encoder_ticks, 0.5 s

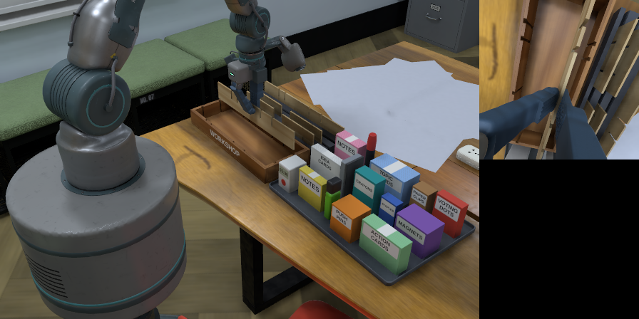R joints 8 32 119 -3 28 106, 493 -68 851, 0 -2 -100, 93 -36 1, 3. Torso joints 162. Base. Camera -513 -756 1556, 66 48 -58, 57 -82 -3
2136,2414,3405,2018,2368,3250,3,162,0,0,2048

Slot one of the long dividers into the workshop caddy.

2135,2420,3404,2004,2368,3258,0,162,0,0,2048
